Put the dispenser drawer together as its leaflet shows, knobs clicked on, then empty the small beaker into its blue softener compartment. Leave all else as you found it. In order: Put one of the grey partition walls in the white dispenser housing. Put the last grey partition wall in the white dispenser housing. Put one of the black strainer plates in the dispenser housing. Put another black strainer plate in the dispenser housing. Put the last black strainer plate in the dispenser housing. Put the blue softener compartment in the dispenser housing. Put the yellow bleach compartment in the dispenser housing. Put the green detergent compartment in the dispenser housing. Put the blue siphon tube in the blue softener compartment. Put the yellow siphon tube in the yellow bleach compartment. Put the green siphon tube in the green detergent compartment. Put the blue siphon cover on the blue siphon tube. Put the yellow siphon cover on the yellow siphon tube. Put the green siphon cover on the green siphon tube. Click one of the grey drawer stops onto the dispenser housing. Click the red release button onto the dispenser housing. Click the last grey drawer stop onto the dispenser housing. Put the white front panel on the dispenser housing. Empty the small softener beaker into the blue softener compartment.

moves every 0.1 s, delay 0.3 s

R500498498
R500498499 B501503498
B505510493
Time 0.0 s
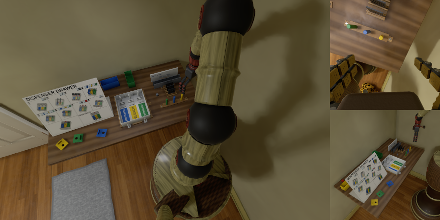C561 R545692403500600501575500566132e538546332

B510519487
B515528480
B520537474
B524545468
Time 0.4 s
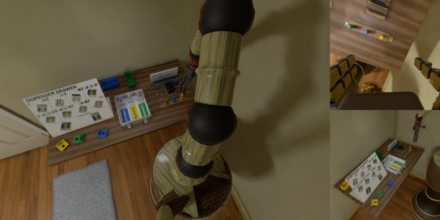C561 R544692403500600500575500566132e536546332

B528551464
B531556460
B532559458
B533560457
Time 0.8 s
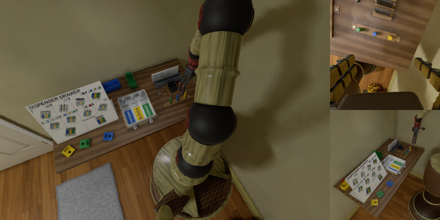C561 R544692403500600500575500566132e538546333

B533560457
B532559458
B530555461
B528550464
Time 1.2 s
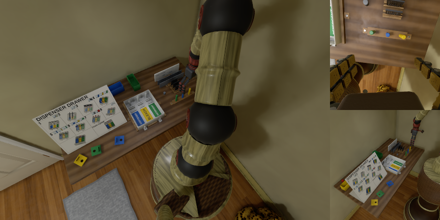C561 R545692404500600501575500566132e540546334

B524544469
B520537474
B515529480
B510520486
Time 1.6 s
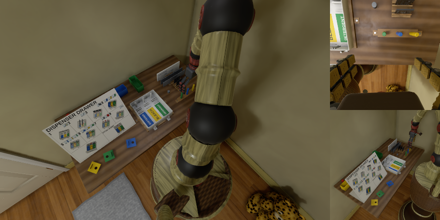C561 R546692404500600501575499566132e541546334

B505510493
hold
hold
hold
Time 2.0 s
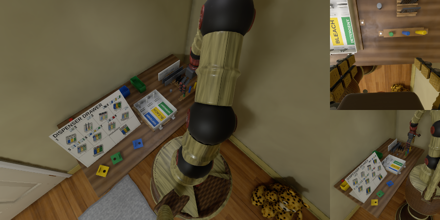C561 R546692403500600501575499566132e540546333

hold
hold
hold
hold
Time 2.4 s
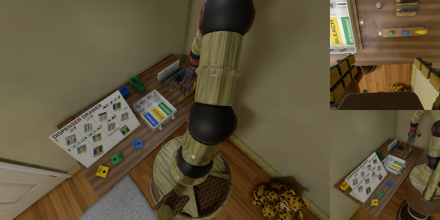C561 R545692403500600500575500566132e537546332

hold
hold
R500501499
R499507498e499510502
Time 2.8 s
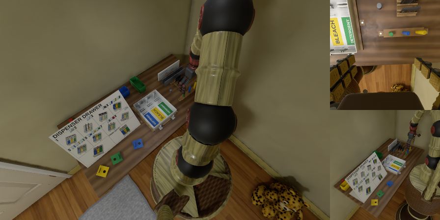C561 R545692403500600501575500566132e538546332

R499514498e499518501
R500521498e500524502
R500525499e500525505
R500523498e500524505
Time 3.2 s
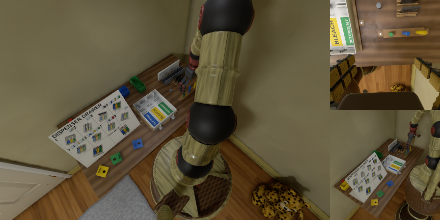C561 R545693403500600500575500566132e537545333

R500519499e500522503
R500517499e500521501
R500519498e500522502
R500519498e500522502
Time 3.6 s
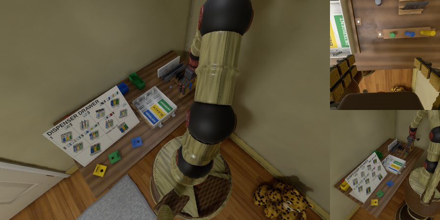C561 R545694403500600500575500566132e538546333

R500519498e500522502
R500519499e500522502
R500517499e500521501
R500512499e499519498
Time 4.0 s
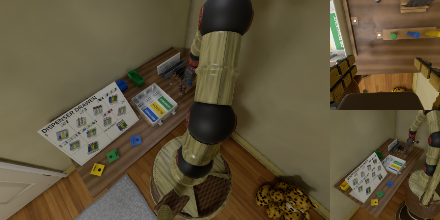C561 R545694403500600500575500566132e538545334

R500505498
hold
R500497500
hold
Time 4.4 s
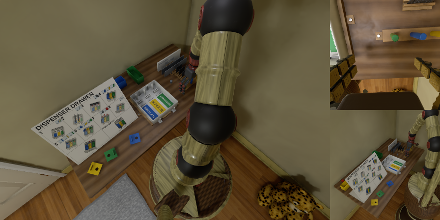C561 R545692403500600500575500566132e538545333

hold
R500490499
R499480501500502500460
R495472508500508500460
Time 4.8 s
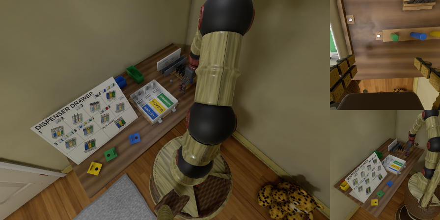C561 R545692403500600500575500566132e537546333

R489471516500515500460
R483474529500525500500
R477479539500534500500
R473484547500540500460
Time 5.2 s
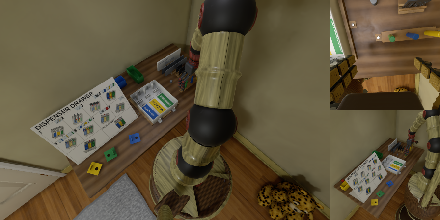C561 R544684406500600501580500560132e537544330

R471486551500544500460
R470491552500546500460
R470496552501546500460
R471500549501543500460
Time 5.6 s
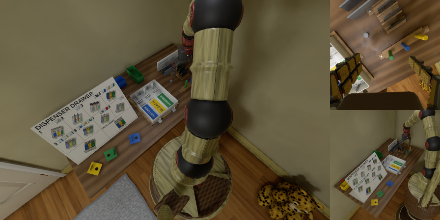C561 R534676424501600500599500513108e533546336

R474503543501539500460
R481505534501531500460
R486506524502522500460
R492508513502513501460
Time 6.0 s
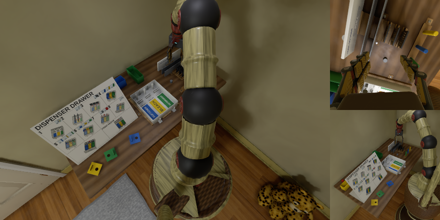C561 R521675445501600499586499449071e528556350

R496510505501506501468
R499507501501502500500
hold
hold
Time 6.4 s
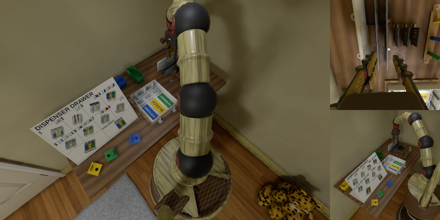C561 R516679454500600499568499427035e525565359

hold
hold
hold
R501497498
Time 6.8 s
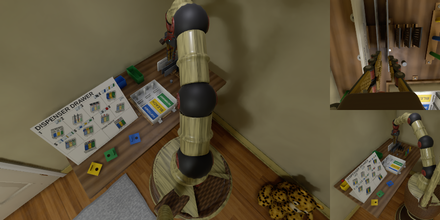C561 R516680455500600500568500426016e524566360

R501496497
hold
hold
hold
R503503501
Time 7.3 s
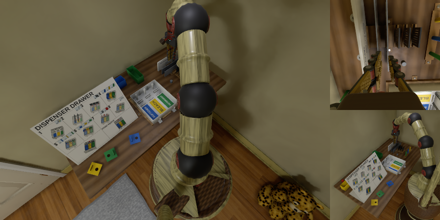C561 R516680455500600500568500426016e524566360

R508509503
R515516507500501501500
R519521510
R518526509500501500500
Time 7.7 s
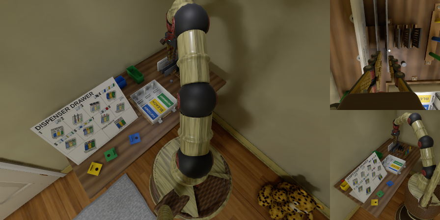C561 R517681455500600500568500426016e525566360

R514526507
R508521503
R503514499501500500484
R500507498
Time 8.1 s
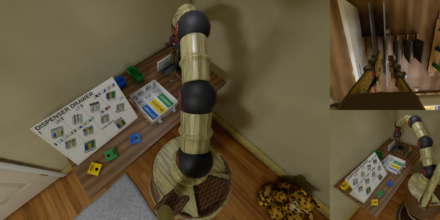C561 R524692459500600499567500425016e528573365

R500503498
hold
hold
hold
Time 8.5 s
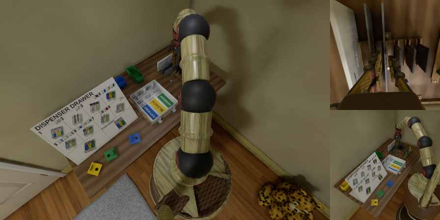C561 R525698460500600500567500425015e529577368

hold
hold
hold
hold
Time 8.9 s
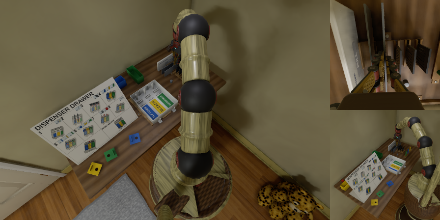C561 R525698460500600500567500425003e529577368

R500491498
R499483498
R498476496500499500500
R496475492500496500500
R492479484500492500500
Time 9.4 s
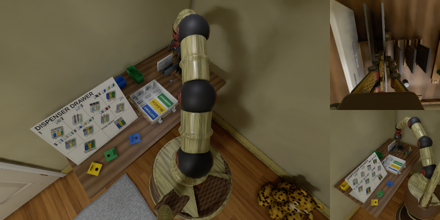C561 R525697460500600500567500425003e529577367

R486484474499487500500
R480485464499481500500
R475483456499475500500
R472482449499472501500
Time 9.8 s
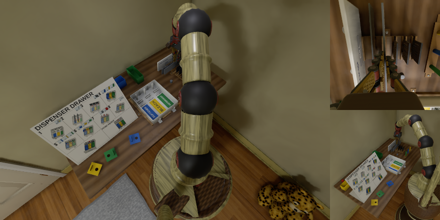C561 R524688457500600500571500430003e528570363

R470483446499471501500
R469485444498470501500
R468488443498469500500
R468491443498468500500
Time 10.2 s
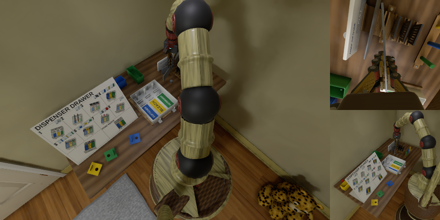C561 R514682440500600500590500457003e524558351

R468494443498468500500
R469498443498469501500
R469501444498469501500
R471502447498471500500
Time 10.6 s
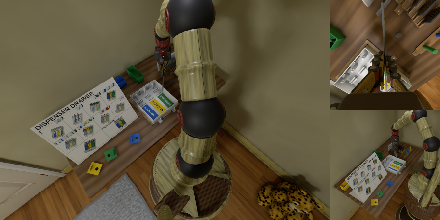C561 R500678417501600499600499501003e519546335

R473502452499474500500
R478502461499479500500
R484502471499484501500
R491503483498490501500
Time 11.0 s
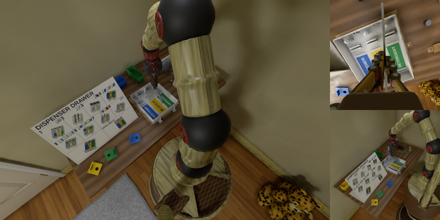C561 R488678394502600498589499545003e515540321

R496505491499494501500
R499503497
hold
hold
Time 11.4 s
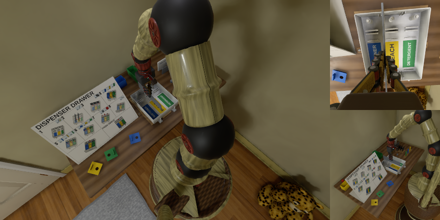C561 R480680381502600498576500565003e513538315

hold
hold
hold
hold
hold
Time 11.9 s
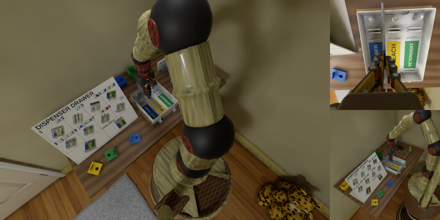C561 R480681380502600498574500567003e512539315

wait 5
R501503498499501498500
R502507497497501497500
R502508498
R501506499499500499500
R501503499
R500502499
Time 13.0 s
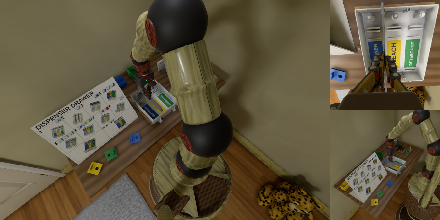C561 R480683380505600495575500566003e511540317

R500501499
R499501499499499499500
R499500499498498499500
R499500500
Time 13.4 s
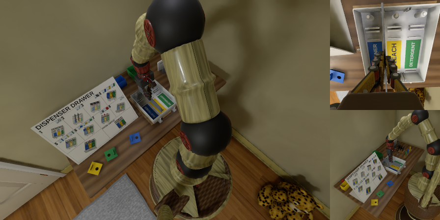C561 R480685380505600495575500566003e510541319

R499501501
R500501501501500501500
R502502500502500502500
R503502499503500503500
